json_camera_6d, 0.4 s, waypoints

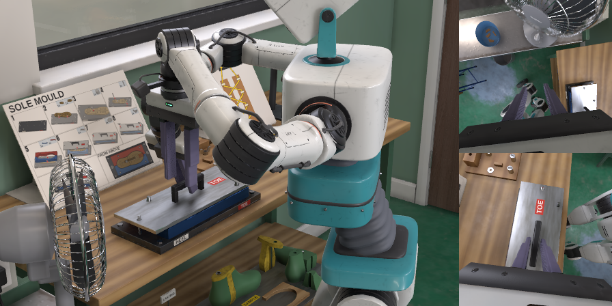R -106 82 1919, 24 76 60, 77 23 -60, 26. L -95 44 1479, 1 92 38, -76 -24 60, 45. Base. Camera 887, -1 -93 -38
{"right": {"position": [-0.106, 0.082, 1.919], "rotation": [0.596, -0.603, 0.530, 0.767, 0.233, -0.597], "gripper": 0.026}, "left": {"position": [-0.095, 0.044, 1.479], "rotation": [-0.647, 0.294, -0.704, -0.763, -0.241, 0.600], "gripper": 0.045}, "base": [0.000, 0.000, 0.000]}

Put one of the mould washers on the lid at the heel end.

{"right": {"position": [-0.116, 0.050, 1.900], "rotation": [0.603, -0.599, 0.528, 0.762, 0.235, -0.604], "gripper": 0.026}, "left": {"position": [-0.095, 0.044, 1.479], "rotation": [-0.647, 0.294, -0.704, -0.763, -0.241, 0.600], "gripper": 0.045}, "base": [0.000, 0.000, 0.000]}
